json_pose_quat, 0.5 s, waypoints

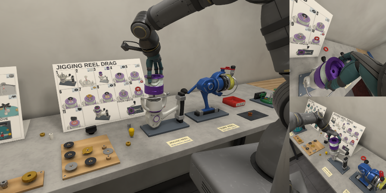R 464 204 226, 0 -1 -100, 75 -66 1, 65, tips 13 1 105, 20 79 106, 5 77 105. Base. Camera -198 400 390, 92 -22 -33, -23 -97 -1
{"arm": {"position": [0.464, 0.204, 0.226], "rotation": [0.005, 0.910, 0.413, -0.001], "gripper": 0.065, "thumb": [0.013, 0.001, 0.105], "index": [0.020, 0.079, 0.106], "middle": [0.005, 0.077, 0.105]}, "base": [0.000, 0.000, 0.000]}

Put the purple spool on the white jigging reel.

{"arm": {"position": [0.464, 0.204, 0.190], "gripper": 0.050, "thumb": [0.014, 0.019, 0.105], "index": [0.019, 0.068, 0.107], "middle": [0.005, 0.067, 0.104]}}
